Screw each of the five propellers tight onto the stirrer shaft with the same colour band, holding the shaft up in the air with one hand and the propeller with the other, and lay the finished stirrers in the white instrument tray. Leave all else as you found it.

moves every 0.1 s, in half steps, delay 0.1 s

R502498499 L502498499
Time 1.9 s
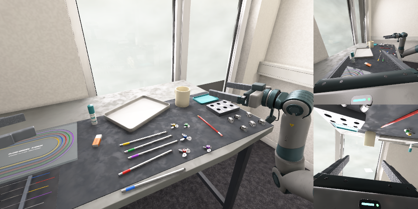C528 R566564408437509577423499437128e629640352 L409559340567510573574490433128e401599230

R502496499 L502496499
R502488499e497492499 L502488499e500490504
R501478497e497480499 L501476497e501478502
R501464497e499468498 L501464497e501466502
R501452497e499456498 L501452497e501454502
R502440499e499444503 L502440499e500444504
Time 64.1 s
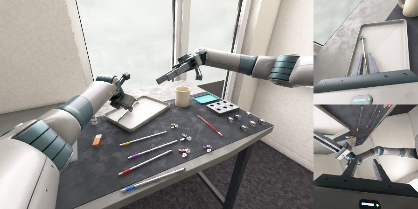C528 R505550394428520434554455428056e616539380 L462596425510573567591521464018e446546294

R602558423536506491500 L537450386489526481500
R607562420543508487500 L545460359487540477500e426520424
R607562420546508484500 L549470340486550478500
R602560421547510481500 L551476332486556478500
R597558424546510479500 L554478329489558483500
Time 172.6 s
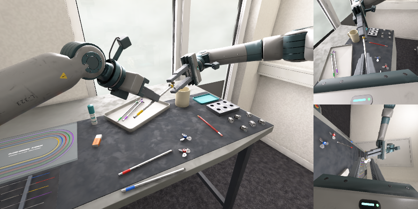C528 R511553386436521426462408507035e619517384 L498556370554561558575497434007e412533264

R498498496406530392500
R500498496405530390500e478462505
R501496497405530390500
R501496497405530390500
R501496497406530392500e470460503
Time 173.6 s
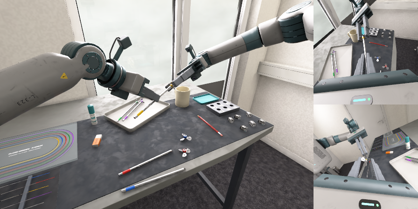C528 R511553386435521427455568559035e613501385 L498557370554561558575497434007e412533264

R500496496460512456500
hold
hold
hold
hold
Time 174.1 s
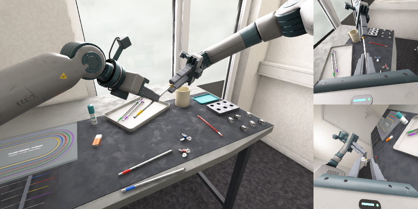C528 R511553386436521426487592537035e611497385 L498556370554561559575497434007e412533264

R500496496500498500531
hold
hold
hold
R503498501 L500498496
R516494516e504518500 L493500488
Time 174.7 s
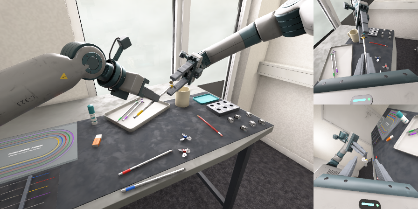C528 R511553386436521426487592537066e610497385 L498557370554561559575497434007e412533264

R532488533e514532501 L484504484
R540484544e519542501 L472514495502494504500
R541484541503500505500e519544501 L464526513502490508500
R530490529526492531500e518546499 L458538544501482513500
R518494515552484561500 L453544572501476518500
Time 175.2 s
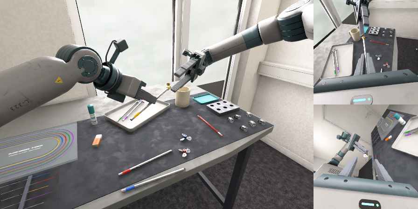C528 R516551392436521426487592537066e614501385 L494559370552561560576499436007e411534261

R506496506575476586500 L450546596501472522500
R503498501589472599500 L448548613502472524500
R501498497595470605500 L445548624502472524500
R501498497597470609500 L443548628501470522500
R501496497597468609500e504536498 L443548628498470522500e572498586
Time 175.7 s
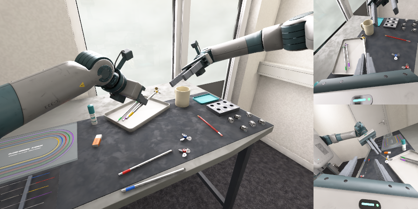C528 R518550394436521426440547565066e618509385 L485568388533567567585510449007e417534272

R500496496598468611500 L443550625498470522500e577494585
R498496496598468611500 L449554610499476519500
R500498496598468611500 L456560590499480514500
R498498496598468611500 L469560563
R500496496596470607500e497534499 L479556537
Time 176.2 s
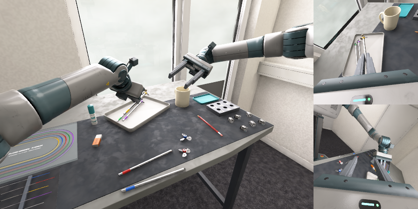C528 R518550394436522426427452549066e620516384 L474579412512571569591520464007e431534287

R500498496573476583500 L489540517
R500498496544486551500
hold
hold
hold
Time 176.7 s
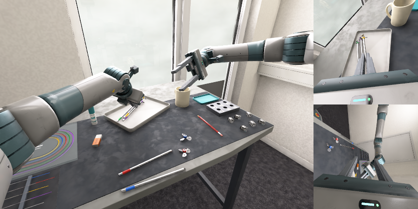C528 R518550394436522426461408508066e621521383 L472587417509571570592522466007e435537290

hold
R501496497529490532500 L500516496
R500496496559482566500 L500534496
R498496496583474593500 L500546496
R498498496592470605500e493532495 L498544496
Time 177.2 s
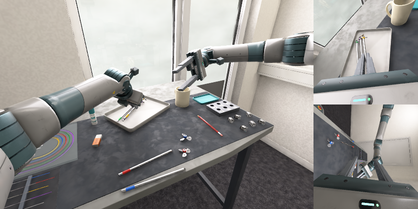C528 R518550394436522427474404495066e621522383 L472590417509571569592522466007e436539290

R499498498597468609500 L498536496
R501498497592470605500 L500526496
R501498497568478577500 L501514497
R500498496539488545500 L501506497500500500511
hold
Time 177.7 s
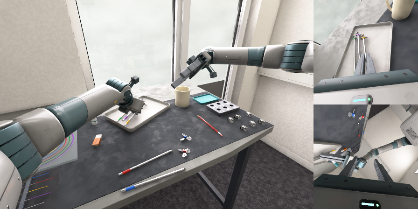C528 R518550395435521427542430442066e621528382 L471597417509571570592522466007e437543289

R498496496506498506500
hold
hold
hold
hold
